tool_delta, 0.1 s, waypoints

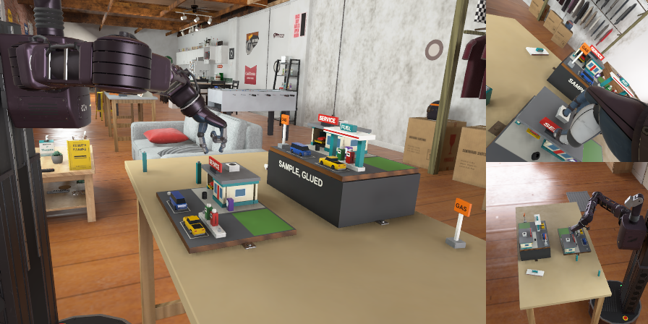R -71 196 902, 4 100 2, 94 -4 35, 16, tips 13 19 104, 12 60 105, 5 37 62, -8 34 55, -18 33 50. Base. Camera 1187, 1 25 97, 100 -3 0

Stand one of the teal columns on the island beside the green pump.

R548498497500500501501t500500500i500500500m500500500r500500500l499500499 B500500500
